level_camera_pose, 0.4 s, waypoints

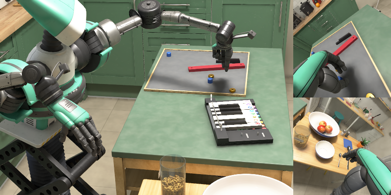R -207 696 1098, 1 100 0, 89 -1 -45, 96, tips 15 -12 123, 21 106 124, 4 106 125, -13 107 122, -28 104 102. L 292 821 1841, 2 100 2, -4 2 -100, 19, tips 15 -30 124, 24 -64 125, 6 -64 125, -10 -40 66, -21 -39 59. Base. Camera 915, -2 46 89, 100 4 0
R448674524501600500589499455096t500500500i500500500m500500500r500500500l500500500 L573705710502600502496502400019t500500500i500500500m500500500r500500500l500500500 B500500500

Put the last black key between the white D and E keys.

L580706748501600501488501401019
